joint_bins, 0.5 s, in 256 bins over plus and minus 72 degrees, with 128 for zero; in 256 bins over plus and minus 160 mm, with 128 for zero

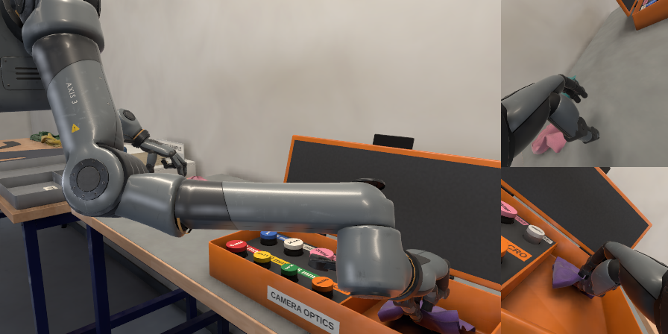R joints -6 25 50 75 75 -58 -68, 404 -656 59, 42 -1 -91, 91 -2 42, 0, tips 13 36 124, 24 52 125, 6 52 125, -14 43 56. L joints 47 78 -94 107 -32 -6 104, 488 190 94, 12 -9 -99, -74 65 -15, 68, tips 17 -4 123, 27 -89 125, 6 -89 125, -13 -40 67. Torso joints 821. Camera -159 -885 397, 67 71 -21, 73 -68 0

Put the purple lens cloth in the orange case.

126 129 124 128 120 128 134 0 128 128 128 128 128 128 128 128 128 128 128 128 128 128 128 128 128 128 128 181 128 128 128 128 128 128 128 128 128 128 128 128 128
